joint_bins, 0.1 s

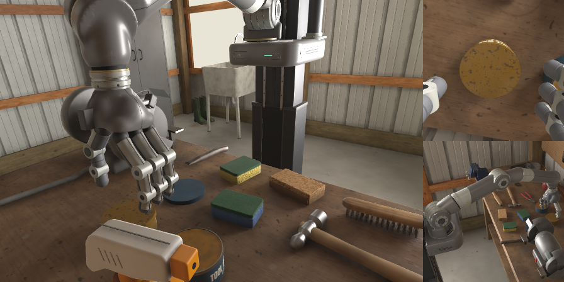R joints -13 71 0 42 -20 75 -110, 813 174 989, 5 2 -100, -20 98 1, 116, tips 0 -71 176, 30 68 178, 0 68 178, -30 68 178. Torso joints 913. Camera 1025 580 1235, -69 -62 -37, -65 76 -6

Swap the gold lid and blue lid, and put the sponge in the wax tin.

128 129 128 126 128 130 127 195 128 128 128 128 128 128 128 128 128 128 128 128 128
